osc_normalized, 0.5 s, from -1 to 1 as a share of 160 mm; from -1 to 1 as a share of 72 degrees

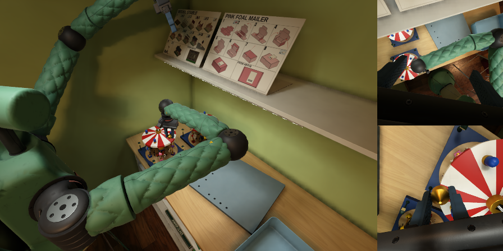R 706 44 226, 0 0 -100, -44 90 0, 29. L 739 -29 831, 12 -33 -94, -71 -69 15, 110. Base. Camera 88 -685 968, 60 55 -58, 66 -75 -4

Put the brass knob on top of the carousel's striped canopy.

[0.029, 0.651, 0.192, -0.001, 0.003, 0.143, 0.99, 0.000, 0.015, 0.000, 0.000, 0.000, 0.000, -1.00, 0.000, 0.000, 0.000]
